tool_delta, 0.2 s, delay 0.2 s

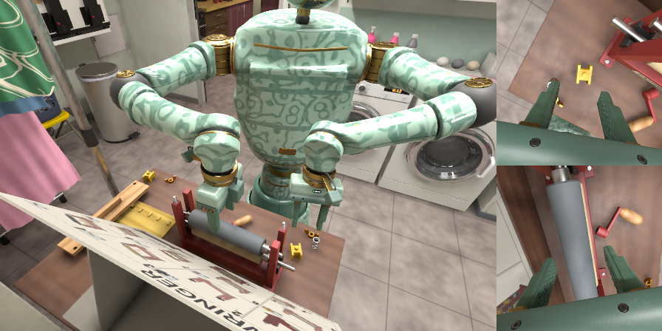R -52 453 368, -1 100 1, 40 0 92, 60. L 147 501 387, -6 98 -21, -99 -4 13, 49. Base. Camera 619, 1 64 77, 100 -1 0

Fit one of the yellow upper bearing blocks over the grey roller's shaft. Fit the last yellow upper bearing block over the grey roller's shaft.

R578512441500499454500 L510513527506476487500 B500500500
